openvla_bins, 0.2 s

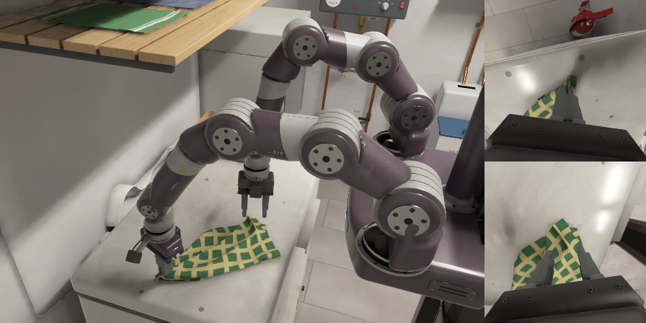R 35 142 1137, -2 86 51, 100 4 -2, 45. L -189 262 986, -2 80 60, -76 -41 51, 2. Base. Camera 812, 2 -84 -54

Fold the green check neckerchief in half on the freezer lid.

131 128 122 126 144 138 123 128 128 128 128 128 128 0 128 128 128
